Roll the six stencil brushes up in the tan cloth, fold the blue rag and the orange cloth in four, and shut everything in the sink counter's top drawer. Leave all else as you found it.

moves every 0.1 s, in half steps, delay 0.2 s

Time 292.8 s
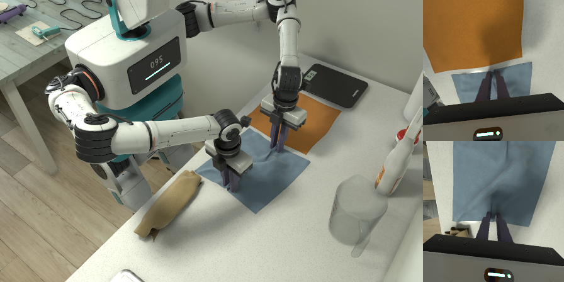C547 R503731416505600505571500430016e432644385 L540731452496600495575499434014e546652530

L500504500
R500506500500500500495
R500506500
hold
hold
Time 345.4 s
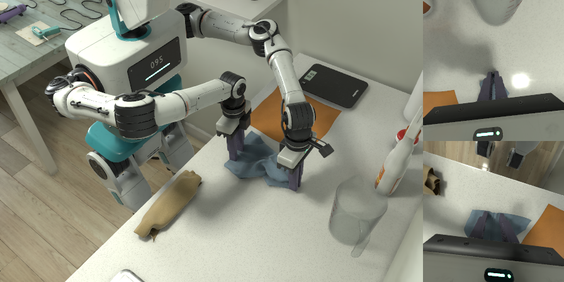C547 R509731447507600495550500586040e451644401 L549730414508600494439500421008e530656492

hold
hold
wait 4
R500504500500500500490
R500504500500500500490
R500504500500500500490
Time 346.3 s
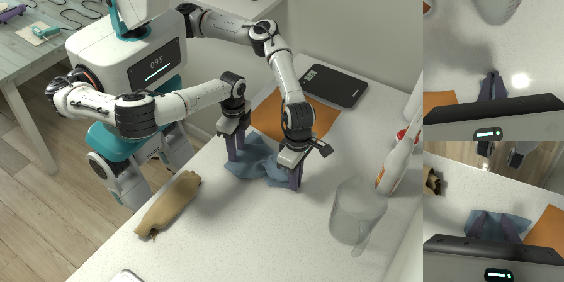C547 R509731447507600495550501586044e451644401 L549730414508600494439500421008e530656492

R500506500499500501490
hold
R500504500
R500504500500500500492
R500506500
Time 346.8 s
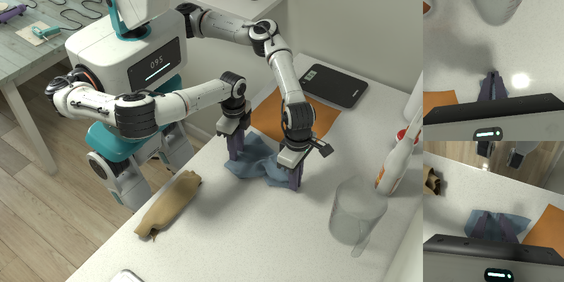C547 R509731447507600495550501586033e451644401 L549730414508600494439500421008e530656492

hold
hold
R500504500499500501490
R500504500499500501490
R500504500500500500495
hold
